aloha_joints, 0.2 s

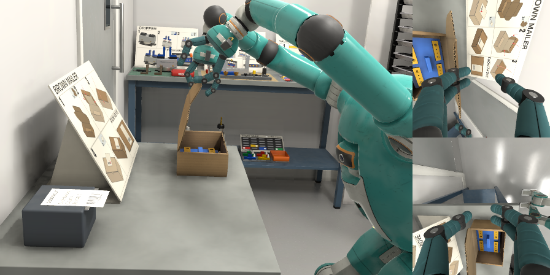R joints 126 75 -63 88 99 -107 -135, 565 -264 173, 14 -1 -99, -99 1 -14, 33, tips 0 -25 145, 12 25 146, -12 25 146. L joints 155 47 -86 90 -97 84 77, 603 -2 272, 70 -1 -71, 71 1 70, 44, tips 0 34 145, 12 -27 145, -12 -27 145. Torso joints 337. Base. Camera 621 1230 451, -5 -96 -28, -100 4 5
[2.697, 0.823, -1.495, 1.575, -1.700, 1.472, 1.349, 0.35, 0.000, 0.034, 0.145, 0.012, -0.027, 0.145, -0.012, -0.027, 0.145, 2.199, 1.301, -1.097, 1.539, 1.721, -1.868, -2.356, 0.26, 0.000, -0.025, 0.145, 0.012, 0.025, 0.146, -0.012, 0.025, 0.146, 0.337, 0.000, 0.000, 0.000]

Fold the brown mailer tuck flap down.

[2.662, 0.835, -1.510, 1.660, -1.730, 1.455, 1.421, 0.45, 0.000, 0.034, 0.145, 0.012, -0.040, 0.148, -0.012, -0.040, 0.147, 2.201, 1.299, -1.097, 1.535, 1.720, -1.870, -2.358, 0.27, 0.000, -0.026, 0.145, 0.012, 0.025, 0.146, -0.012, 0.025, 0.146, 0.336, 0.000, 0.000, 0.000]
